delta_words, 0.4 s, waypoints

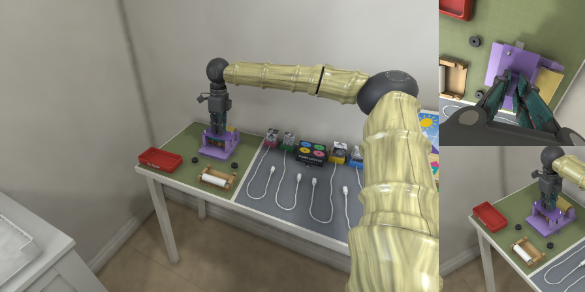R -3 387 703, 0 100 0, 43 0 90, 15. Base. Head -25 34. Camera 497, 0 56 83, 100 0 0

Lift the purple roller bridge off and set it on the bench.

R left 7 up 33 away 1 tipaway 0 close 15 E500500
